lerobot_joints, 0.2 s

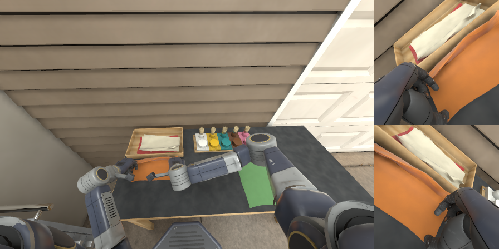R joints 9 63 -110 100 22 -77 104, 389 60 33, -2 9 -100, 99 10 -2, 25, tips 15 19 124, 15 74 125, 7 43 74, -10 40 66, -21 39 60. L joints 64 -9 -35 114 20 -79 -34, 394 261 32, -2 -9 -100, -99 10 1, 25, tips 15 -19 124, 15 -75 125, 6 -43 74, -10 -40 66, -21 -40 59. Torso joints 609. Base. Camera 113 -3 671, 70 -3 -72, -4 -100 0
{"right_j1.pos": 9.3, "right_j2.pos": 63.0, "right_j3.pos": -110.5, "right_j4.pos": 99.7, "right_j5.pos": 21.6, "right_j6.pos": -77.2, "right_j7.pos": 103.7, "right_grip.pos": 26, "right_thumb_x.pos": 15.1, "right_thumb_y.pos": 19.0, "right_thumb_z.pos": 124.5, "right_index_x.pos": 15.1, "right_index_y.pos": 74.2, "right_index_z.pos": 125.3, "right_middle_x.pos": 6.6, "right_middle_y.pos": 43.4, "right_middle_z.pos": 74.2, "right_ring_x.pos": -9.9, "right_ring_y.pos": 40.0, "right_ring_z.pos": 66.1, "right_little_x.pos": -21.0, "right_little_y.pos": 38.7, "right_little_z.pos": 60.0, "left_j1.pos": 64.1, "left_j2.pos": -9.0, "left_j3.pos": -35.1, "left_j4.pos": 113.7, "left_j5.pos": 19.6, "left_j6.pos": -78.7, "left_j7.pos": -34.0, "left_grip.pos": 26, "left_thumb_x.pos": 15.0, "left_thumb_y.pos": -19.3, "left_thumb_z.pos": 124.2, "left_index_x.pos": 14.8, "left_index_y.pos": -74.8, "left_index_z.pos": 125.2, "left_middle_x.pos": 6.1, "left_middle_y.pos": -43.2, "left_middle_z.pos": 74.3, "left_ring_x.pos": -10.2, "left_ring_y.pos": -40.4, "left_ring_z.pos": 66.4, "left_little_x.pos": -21.2, "left_little_y.pos": -39.6, "left_little_z.pos": 59.1, "t1.pos": 608.8, "forward.pos": 0.0, "left.pos": 0.0, "turn_left.pos": 0.0}

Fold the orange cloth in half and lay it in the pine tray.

{"right_j1.pos": 9.2, "right_j2.pos": 62.4, "right_j3.pos": -110.8, "right_j4.pos": 98.5, "right_j5.pos": 21.0, "right_j6.pos": -76.2, "right_j7.pos": 103.6, "right_grip.pos": 26, "right_thumb_x.pos": 15.5, "right_thumb_y.pos": 19.6, "right_thumb_z.pos": 124.6, "right_index_x.pos": 15.1, "right_index_y.pos": 74.2, "right_index_z.pos": 125.2, "right_middle_x.pos": 6.6, "right_middle_y.pos": 43.6, "right_middle_z.pos": 73.5, "right_ring_x.pos": -10.0, "right_ring_y.pos": 40.0, "right_ring_z.pos": 65.5, "right_little_x.pos": -20.8, "right_little_y.pos": 38.6, "right_little_z.pos": 60.1, "left_j1.pos": 64.0, "left_j2.pos": -9.6, "left_j3.pos": -34.9, "left_j4.pos": 112.7, "left_j5.pos": 19.5, "left_j6.pos": -77.5, "left_j7.pos": -34.7, "left_grip.pos": 26, "left_thumb_x.pos": 15.1, "left_thumb_y.pos": -18.9, "left_thumb_z.pos": 124.2, "left_index_x.pos": 14.9, "left_index_y.pos": -74.3, "left_index_z.pos": 125.1, "left_middle_x.pos": 6.0, "left_middle_y.pos": -43.3, "left_middle_z.pos": 73.8, "left_ring_x.pos": -10.3, "left_ring_y.pos": -40.0, "left_ring_z.pos": 65.5, "left_little_x.pos": -21.7, "left_little_y.pos": -39.5, "left_little_z.pos": 59.6, "t1.pos": 608.8, "forward.pos": 0.1, "left.pos": 0.0, "turn_left.pos": 0.0}
